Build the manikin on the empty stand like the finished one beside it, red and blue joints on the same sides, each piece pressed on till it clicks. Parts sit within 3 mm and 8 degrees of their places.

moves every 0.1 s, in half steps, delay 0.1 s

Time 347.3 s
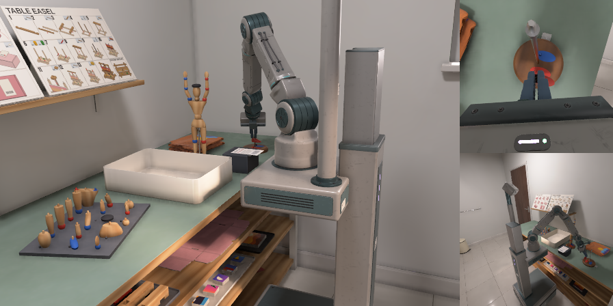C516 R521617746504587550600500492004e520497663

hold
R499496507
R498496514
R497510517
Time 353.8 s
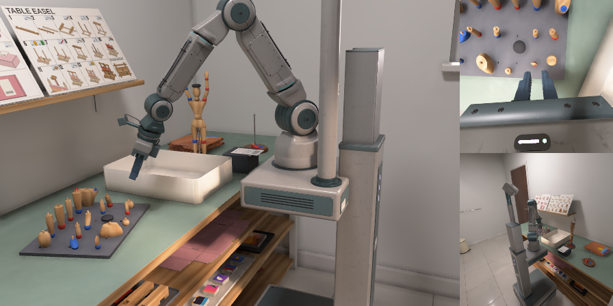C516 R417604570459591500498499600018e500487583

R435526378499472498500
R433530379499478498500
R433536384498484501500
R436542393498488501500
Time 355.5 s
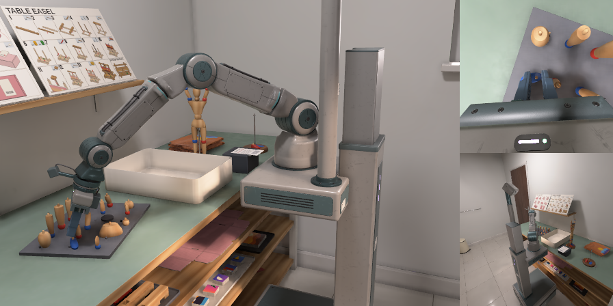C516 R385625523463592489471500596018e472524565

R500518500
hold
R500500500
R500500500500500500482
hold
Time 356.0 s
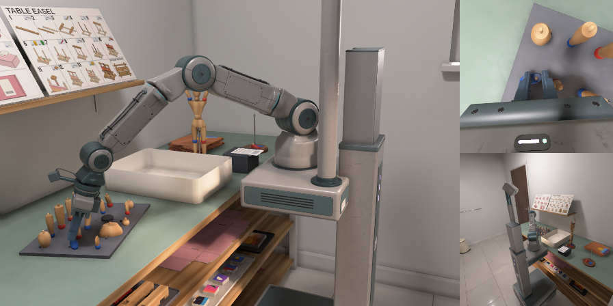C516 R385628523463592489471500596018e471526564

hold
hold
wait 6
R499492503
R499482503
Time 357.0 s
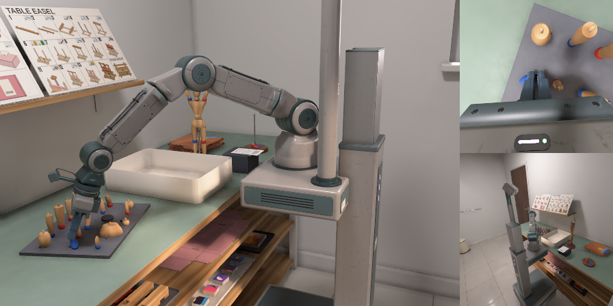C516 R385628522463592489471500596005e471526564

R503462505
R509446509
R519432526
R533424546
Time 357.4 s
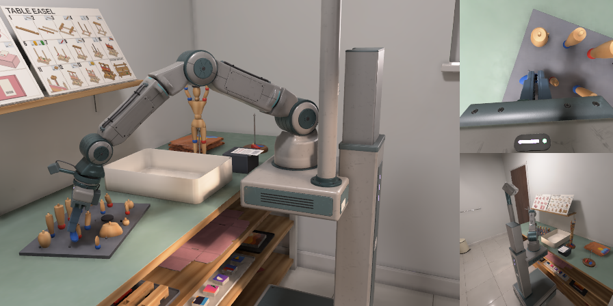C516 R385621524463592489471500596005e473521566

R551424569500498500500
R565430584
R572440599500496500500
R576450603499494498500
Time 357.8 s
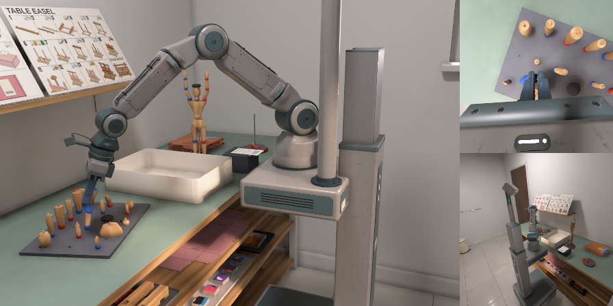C516 R395606537462592488470500595005e482503576

R578460607499494498500
R579466609501494497500
R581470608502492499500
R581474610500490500500
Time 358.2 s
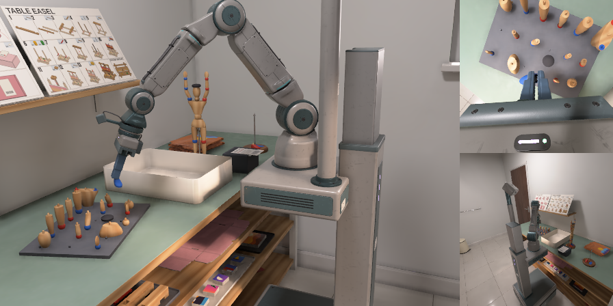C516 R411597559463592487466500594005e496487592

R580480610499488498500
R578482611499488498500
R576486608500490500500
R574488604500490500500
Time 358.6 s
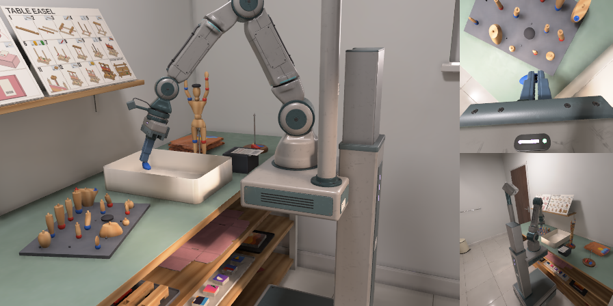C516 R428592582464592484459500591005e511478608

R573490600499488498500
R571492601499488498500e568484521
R573494605500490500500
R577494609500490500500
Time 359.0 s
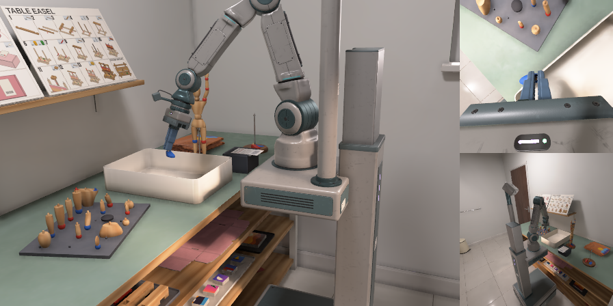C516 R444590603466592481452500588005e527474617

R579496613500488500500
R577498614500488500500
R577500614502488499500
R578502616502488499500
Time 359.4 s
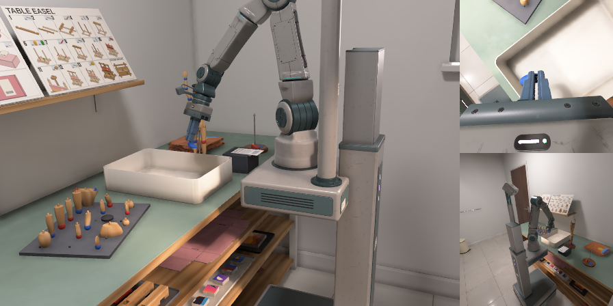C516 R460589626467592478445500584005e537472616

R578502616500488500500
R578504616500488500500
R576508617502488499500
R576510617502488499500
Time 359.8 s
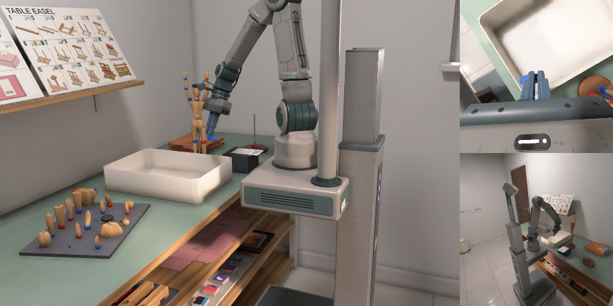C516 R477590650469592475438500579005e540473623

R574510617502488499500
R574512617502488499500
R574514617502488499500
R574514617500490500500
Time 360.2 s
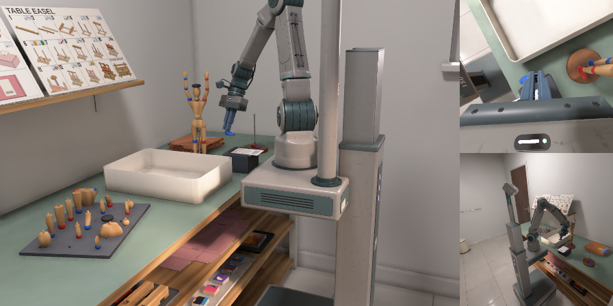C516 R493591674471592473432500573005e544477636

R571516617500490500500
R570518617502488499500
R567522616502488499500
R567524616502490499500e532558580
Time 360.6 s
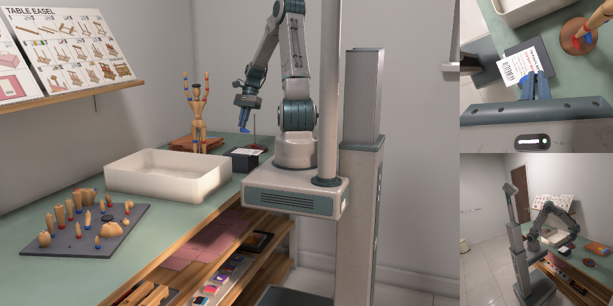C516 R508595698473592471426500567005e549485653

R561524608500492500500e529560575
R552522599500494500500
R539520581502496499500
R531518565502498499500
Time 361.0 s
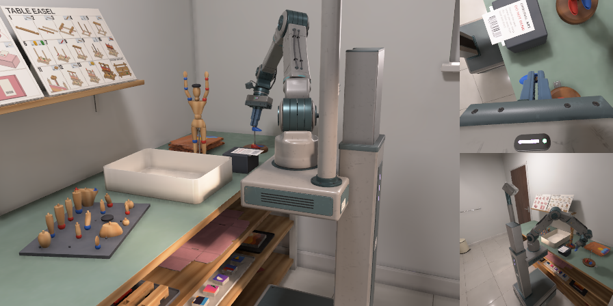C516 R521599721475592469422500562005e555497669

R522514545
R512510530500498500500
R505504515
hold
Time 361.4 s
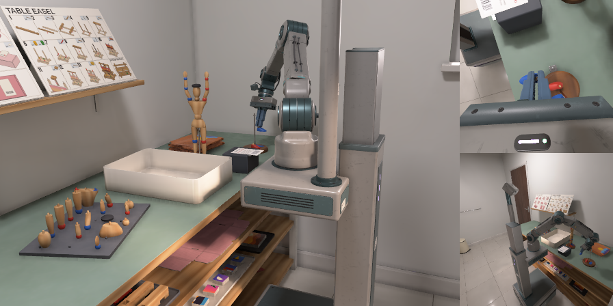C516 R526602732476592469421500561005e556505676

R500500500
hold
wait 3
R499498498
hold
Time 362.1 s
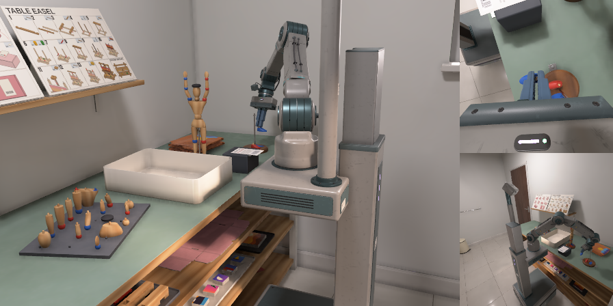C516 R527603733476592469421500561005e556506676

hold
hold
R505500506
R513502514
R524506531
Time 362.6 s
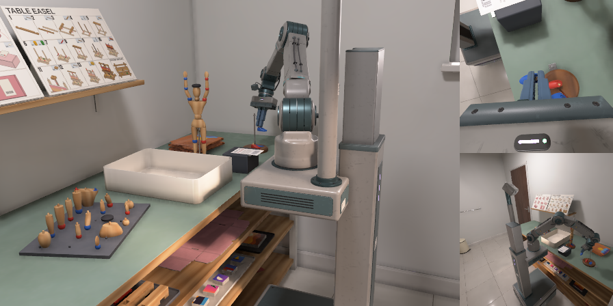C516 R527602733476592469421500561005e556506676

R533510546
R540518565
R541526576
R527536576500498500500
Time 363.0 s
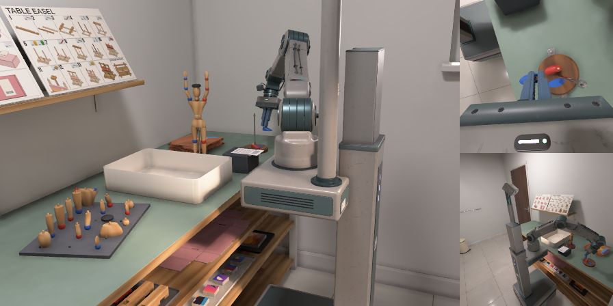C516 R534605744476592468421500561005e558513682

R508542567
R482550551502498499500
R463554533
R452550516
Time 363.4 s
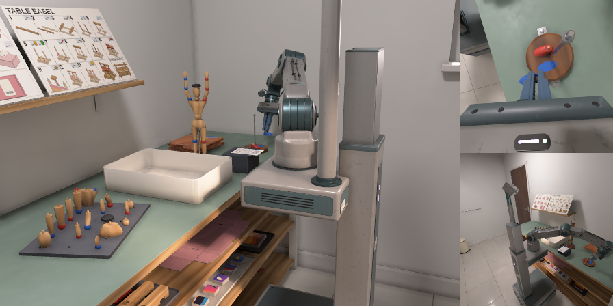C516 R534614757477592468420500560005e557532692

R452540505
R462526500
R477516498
R490506498
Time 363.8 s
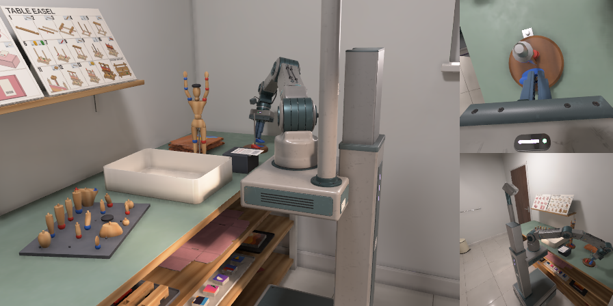C516 R526622758477592468420500560005e551539695

hold
hold
hold
R498502496500498500500
R497506493
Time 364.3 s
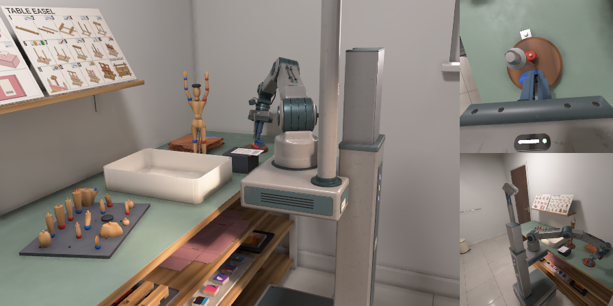C516 R525623758477592469420500560005e551539695

R497508493501498502500
R499508498
R500512500
R500518500
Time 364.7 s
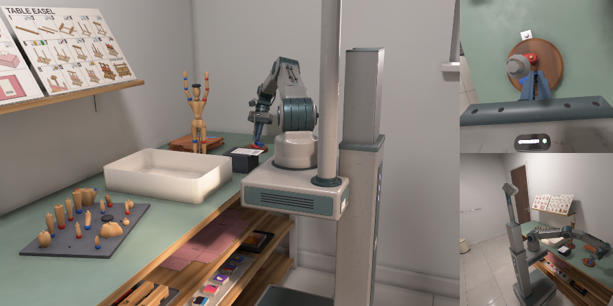C516 R525624757477592469419499559005e551539694

R500522500
R500524500
R500522500
hold
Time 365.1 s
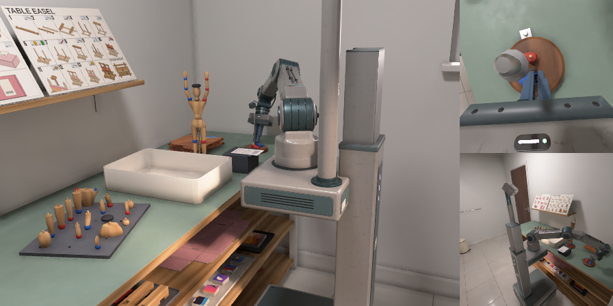C516 R524626757476592469419499559005e551541695

R500512500
R500502500
R500500500
hold
hold
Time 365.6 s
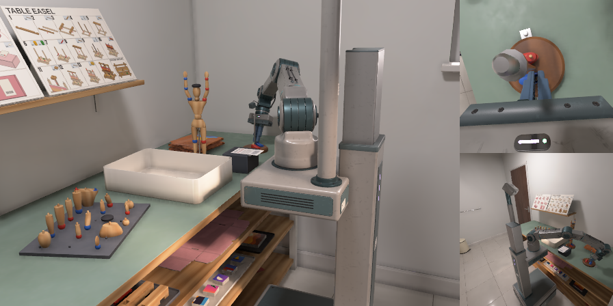C516 R524626757477592469419499559005e551540695

R500500500500500500510
R500500500500500500508
R500500500
hold
R502496499
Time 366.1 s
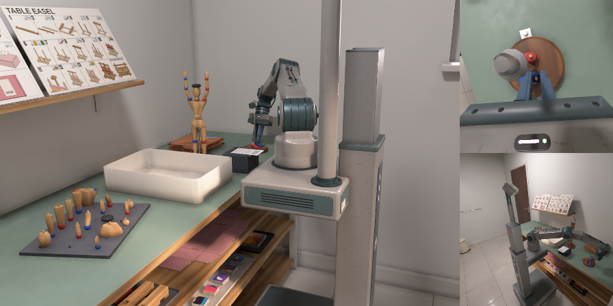C516 R524626757477592469419499559013e551540695

R504488500
R513474500
R526458499
R534440488
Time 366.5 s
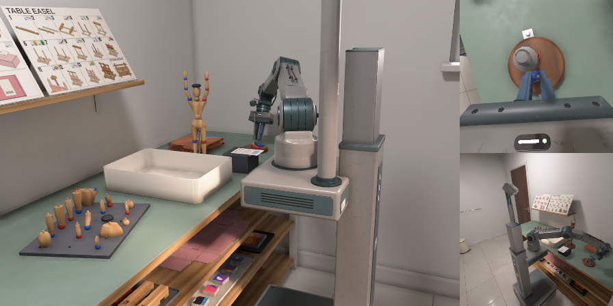C516 R526623757477592469419499559013e552539694

R533426471
R518422449
R500424427
R478432404499502498500
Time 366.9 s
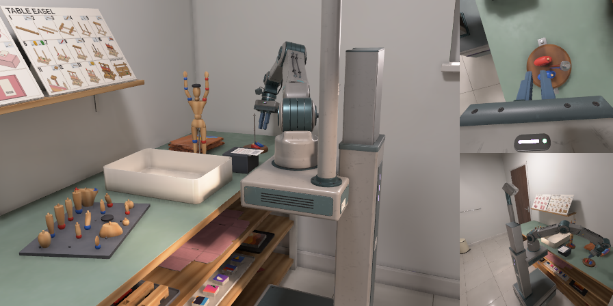C516 R532608750476592469419499559013e556524688

R460438384497504499500
R446450373498504501500
R438460370498504501500
R431468371498504501500
